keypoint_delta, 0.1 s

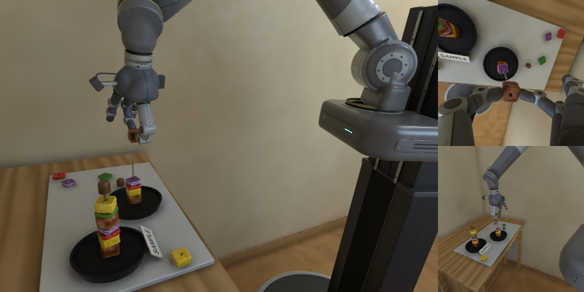R -195 229 661, -12 98 16, -58 -20 79, 29, tips 0 -28 158, 30 107 170, 0 25 160, -30 107 170. Base. Camera 443, 2 35 94, 100 -7 0

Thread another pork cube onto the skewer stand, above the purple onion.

R498500499491497512509503487t500503499i500500500m500496499r500500500 B500500500
